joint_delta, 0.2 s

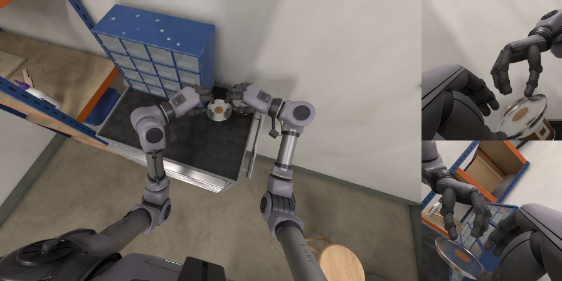R joints 30 -2 83 -106 80 115, 548 14 1135, 18 68 -71, 17 69 70, 29, tips 15 25 124, 22 69 126, 5 69 125, -13 70 122, -33 70 110. L joints 11 -4 132 43 -73 -28, 523 102 1133, 52 -47 -72, -52 49 -70, 31, tips 15 -24 124, 22 -69 125, 5 -70 125, -13 -70 122, -33 -71 110. Torso joints 512. Base. Camera 214 13 1599, 35 9 -93, 24 -97 0

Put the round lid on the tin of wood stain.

R495494502500496501485t506511498i500501500m500500500r500501500l500500500 L497496500502504499485t506487497i500500500m500500500r500500500l500500500 B531459503
